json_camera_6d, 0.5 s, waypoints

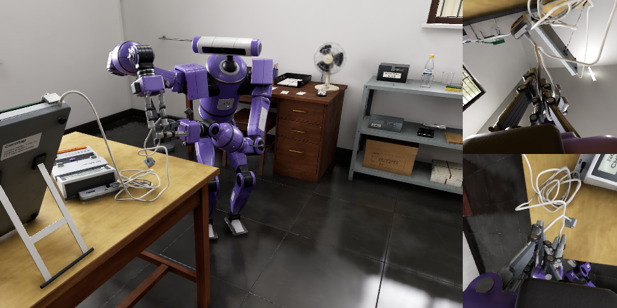R -271 -114 1223, 20 98 7, -61 7 79, 0. L -276 -73 1287, -75 16 -65, 66 31 -68, 2. Camera 1376, 1 -92 -40
{"right": {"position": [-0.271, -0.114, 1.223], "rotation": [-0.767, 0.199, -0.610, -0.609, 0.070, 0.790], "gripper": 0.000}, "left": {"position": [-0.276, -0.073, 1.287], "rotation": [-0.089, 0.937, 0.337, 0.661, 0.309, -0.684], "gripper": 0.002}}

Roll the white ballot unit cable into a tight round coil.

{"right": {"position": [-0.271, -0.115, 1.223], "rotation": [-0.765, 0.200, -0.612, -0.612, 0.071, 0.788], "gripper": 0.000}, "left": {"position": [-0.276, -0.074, 1.287], "rotation": [-0.089, 0.937, 0.339, 0.661, 0.310, -0.683], "gripper": 0.000}}
